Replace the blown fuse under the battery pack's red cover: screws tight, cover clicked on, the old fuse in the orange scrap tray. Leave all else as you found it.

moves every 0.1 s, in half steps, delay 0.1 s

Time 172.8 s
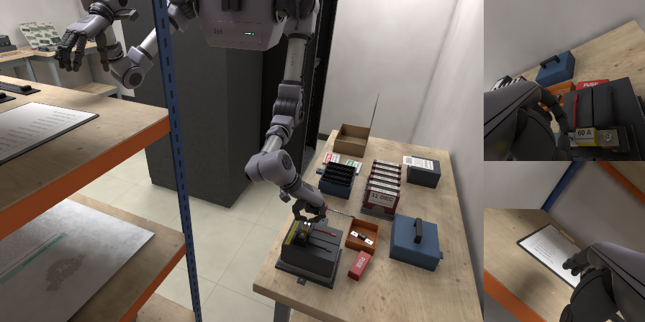C531 R399551459489597477467474409096t515488623i526605624m505606625r484606622l460602603e395577535 L551656423500600500400500492000t515464608i521446610m505456563r488457556l472460551e541600501

hold
hold
hold
L500502500
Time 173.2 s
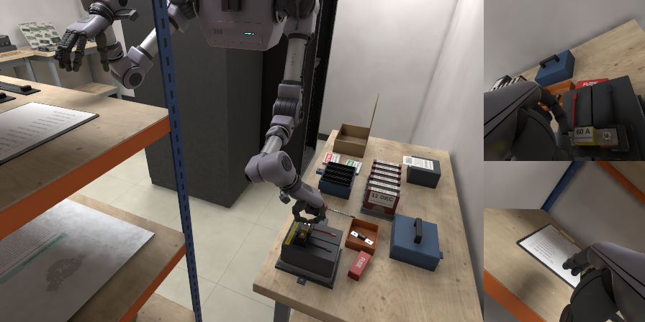C531 R399551459489597477467474409096t515488623i526605624m505606625r484606622l460602603e395577535 L551657423500600500400500492000t516464609i521446609m505455563r488457556l472460551e541600501

L500504500
L500504500
L500502500500504500500
L499502498500522500500
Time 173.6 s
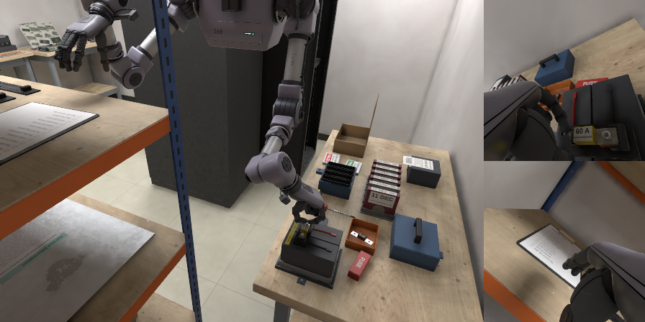C531 R399551459489597477467474409096t515488623i526605624m505606625r484606622l460602603e395577535 L551658423500600500400500492000t516464609i521446609m505455563r488457556l472460551e541600500

L499502498500546500500
L501502497500564500500
L501502497500570500500
L500500500500546500500
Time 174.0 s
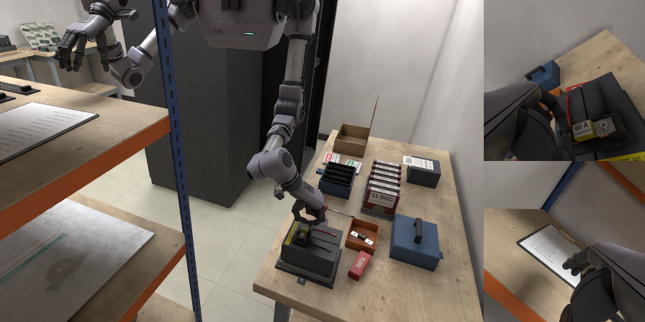C531 R399551459489597477467475409096t515488623i526605624m505606625r484606622l460602603e395577535 L551658422500600500402500521000t516464609i521446609m505455563r488457556l472460551e544603507

L500500500
hold
hold
Lt501497499i500504498
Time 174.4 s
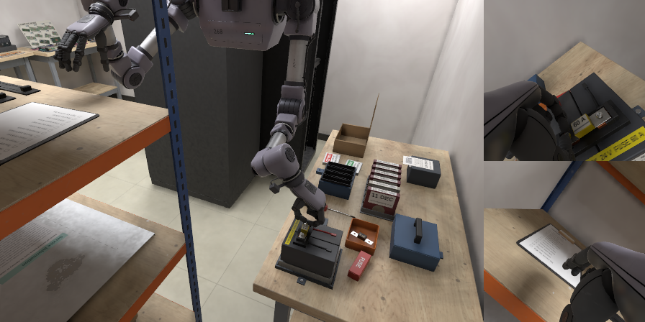C531 R399551459489597477467474409096t515488623i526605624m505606625r484606622l460602603e395577535 L551658422500600500408500540000t517464609i521446610m505455563r488457556l472460551e546604512

Lt501500500i500501500
Lt500501500i500499500
hold
Lt500502500i500498500
Lt499504500i500495500m500501504r500501504l500501503
Lt499505500i501493500m500502507r500502506l500501504
Lt499503500m500502507r500503507l500501505
Lm500500506r500501505l500501505
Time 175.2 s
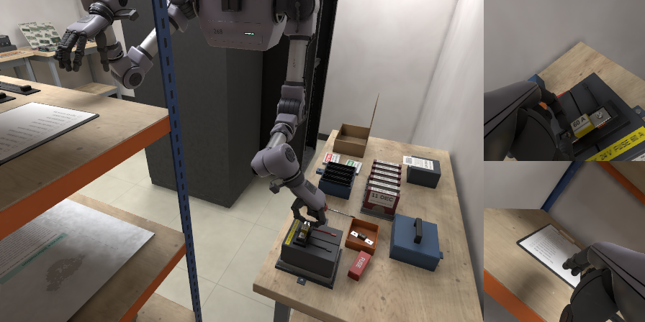C531 R399551459489597477467474409096t515488623i526605624m505606625r484606622l460602603e395577535 L551658422500600500408500540006t516469609i522440609m505457568r489459560l473461554e546604512

Lm500500505r500500504
L500498500l500501503
L500496500m500500502r500500502
L500486500
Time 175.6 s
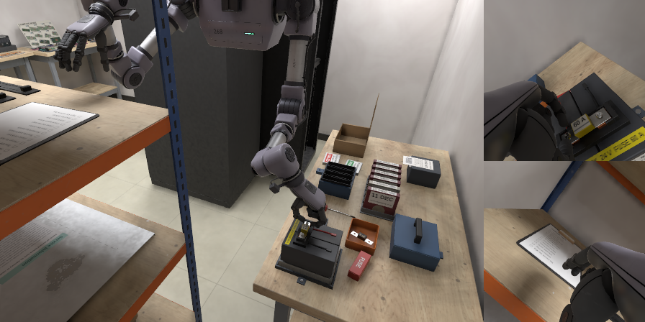C531 R399551459489597477467474409096t515488623i526605624m505606625r484606622l460602603e395577535 L551658422500600500408500540007t516469609i522438610m505457574r489460565l473462559e546604512

L500474500
L500464500
L500462500
L500472500
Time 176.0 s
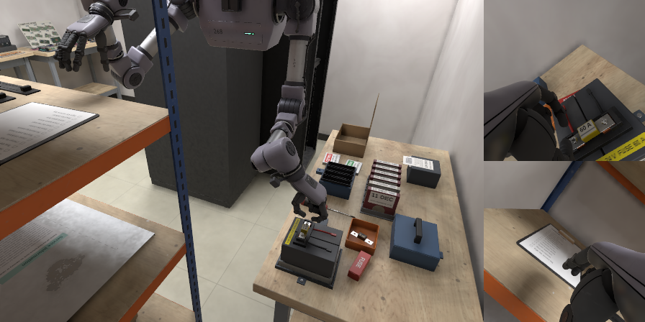C531 R399551459489597477467474409096t515488623i526605624m505606625r484606622l460602603e395577535 L551652422500600500408500540007t516469609i522438610m505457574r489460566l473462560e547604512

L500486500
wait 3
Lt500501501i500498502m500500501
Lt499507508i501490511m500499512
Lt499521515i502474516m500487534
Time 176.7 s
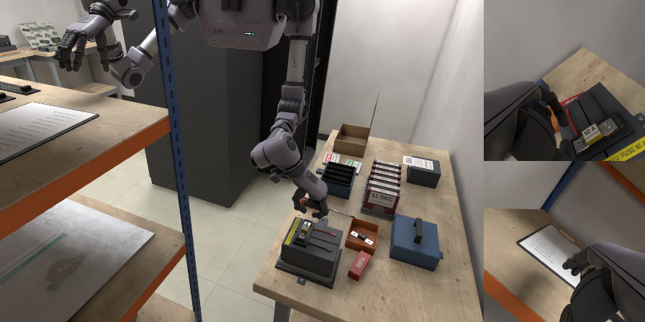C531 R399551459489597477467474409096t515488623i526605624m505606625r484606622l460602603e395577535 L551649422500600500408500540007t516469609i522438610m505457574r489460566l473462560e547604512

Lt500533514i503464512m500456547
Lt501534507i503469504m500442538
Lt501523500i502484499m500451517
Lt500512498i501493498m500474502
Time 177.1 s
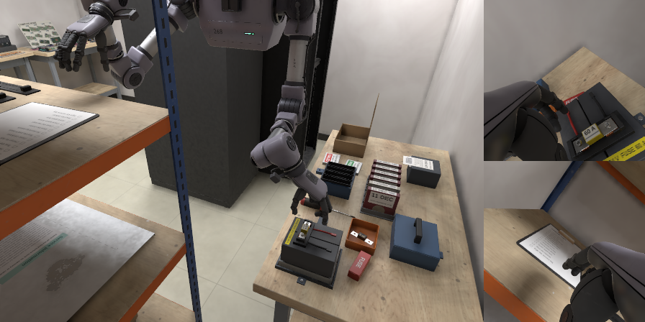C531 R399551459489597477467474409096t515488623i526605624m505606625r484606622l460602603e395577535 L551649422500600500408500540075t515501625i525401626m505420623r489460566l473462560e547604512

hold
hold
L519494515500512487500t500497501i499507501m500504500
L540492531500524473500t500493501i499511501m500508500
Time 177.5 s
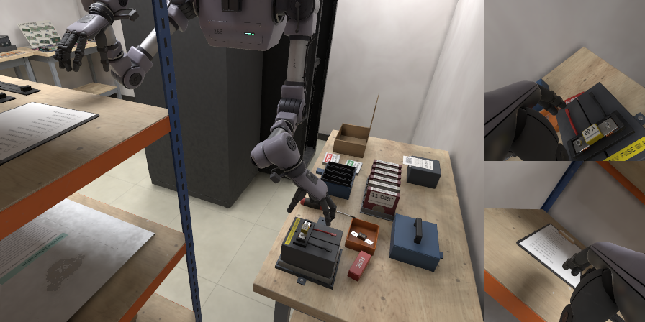C531 R399551459489597477467474409096t515488623i526605624m505606625r484606622l460602603e395577535 L551649422500600500408500540096t515512623i526395624m505394625r489460566l473462560e547604512

L558504557503542457500t500490501i499513501m500511500
L565518571506554446500t500489500i499511500m500511500
L560528582510564440500t500489500i499510500m500511500
L544532585515568441500t500489500i499510500m500511500
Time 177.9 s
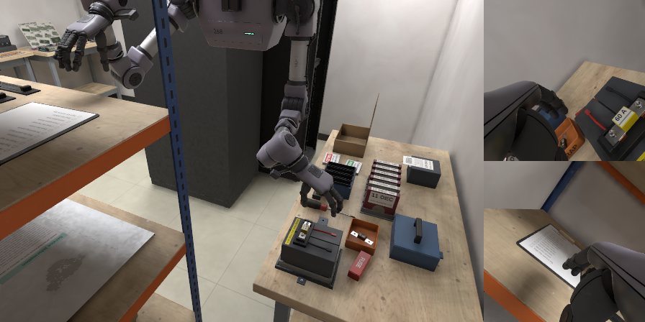C531 R399551459489597477467474409096t515488623i526605624m505606625r484606622l460602603e395577535 L563650432528596498425523563080t515502624i525409625m505405625r489460566l473462560e553606527

L528536588521572443500t500489500i499511500m500511500
L515540594526572443500t500489500i499505500m500510500
L503544596528572449500t500495500i500504500m500505500
L495548601531570452500t500496500i500502500m500504500
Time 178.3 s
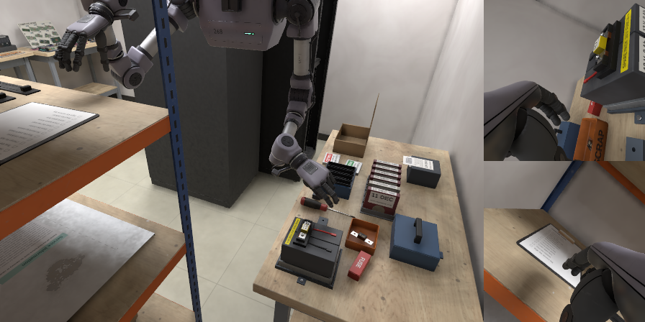C531 R399551459489597477467475409096t515488623i526605624m505606625r484606622l460602603e395577535 L571656450562578488478532592054t515489624i523421625m505419625r489460566l473462560e562602551

L491552602531564459500
L486552595531558465500t500487498i499507499m500507498r500500498l500500498
L490546573524544476500t500498500i500501500m500501500r500500501l500500499
L494538552516530484500i500499500m500499500r500500501l500500501
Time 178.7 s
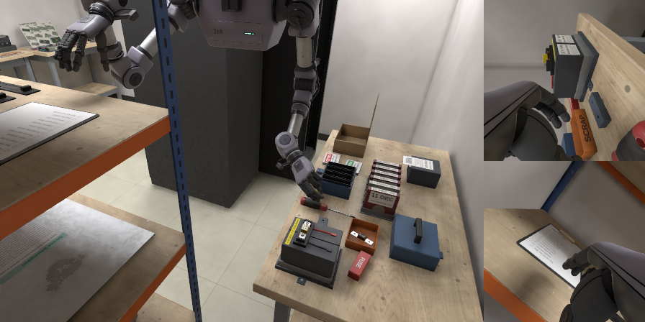C531 R399551459489597477467475409096t515488623i526605624m505606625r484606622l460602603e395577535 L569665469574560470530510595045t515483624i523424625m505424625r489460566l473462559e569594568

L496522527508516493500r500500501l500500501
hold
hold
hold
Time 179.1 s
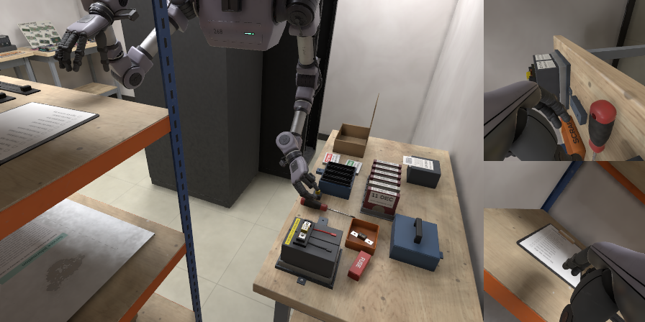C531 R399551459489597477467474409096t515488623i526605624m505606625r484606622l460602603e395577535 L568670476574557464544500590046t515483624i523423625m505423625r489460566l473462559e572591572

L500500500
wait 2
L500516500500498500500t500499500i500501500m500501500
L500534500500496500500
L498546501
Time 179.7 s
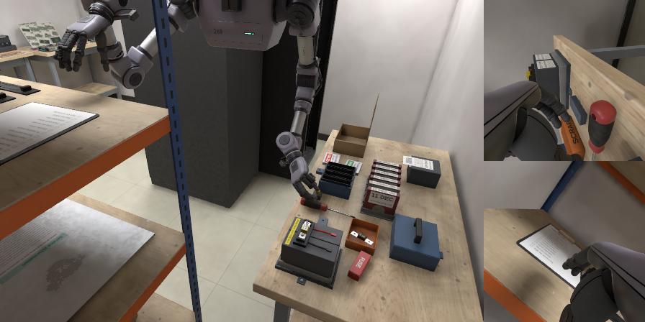C531 R399551459489597477467474409096t515488623i526605624m505606625r484606622l460602603e395577535 L568671476574558465543500590046t515484624i523423625m505423625r489460566l473462559e571592571

L499550503
L501542502
L502530499
L502516499
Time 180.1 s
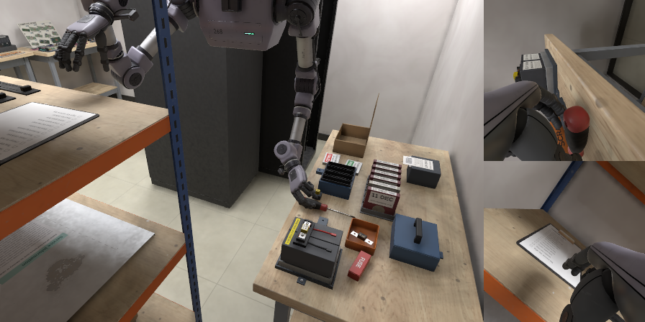C531 R399551459489597477467474409096t515488623i526605624m505606625r484606622l460602603e395577535 L568680476574557465542500591044t515483624i523424625m505424625r489460566l473462559e570595566

hold
hold
hold
Lt500497500i500503500m500503500
Lt500495500i500505500m500504500
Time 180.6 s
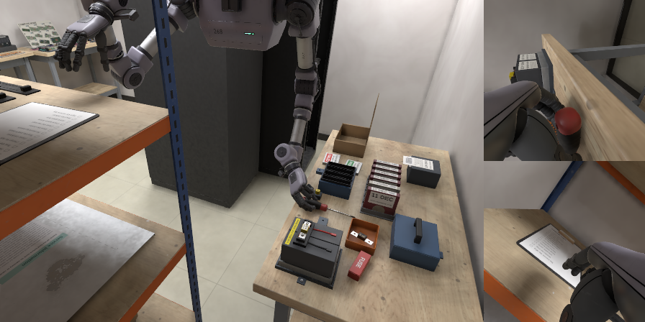C531 R399551459489597477467474409096t515488623i526605624m505606625r484606622l460602603e395577535 L568682476574558466542500591044t515483624i523424625m505424625r489460566l473462559e569596564

Lm500504500
Lt500496500i500504500m500504500
Lt500496500i500504500m500504500
Li500504500m500504500
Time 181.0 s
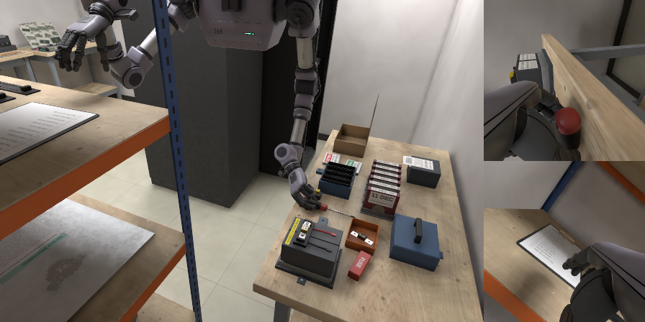C531 R399551459489597477467474409096t515488623i526605624m505606625r484606622l460602603e395577535 L568682476574558466542500591034t515478624i523429625m505429625r489460566l473462559e569596564

Lt500496500i500504500m500504500
Lt500501500i500499500m500504500
Li500499500m500504500
Lt500493498i500504499m500502499
